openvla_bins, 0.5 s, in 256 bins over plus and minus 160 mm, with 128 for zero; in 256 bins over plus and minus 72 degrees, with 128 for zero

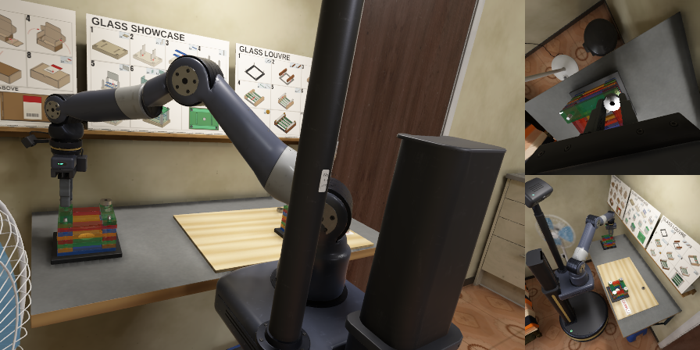R -487 61 883, -14 96 26, -33 -29 90, 26. Base. Camera 463, 14 -96 -26

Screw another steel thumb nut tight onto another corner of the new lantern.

129 129 128 125 149 133 42 128 128 128
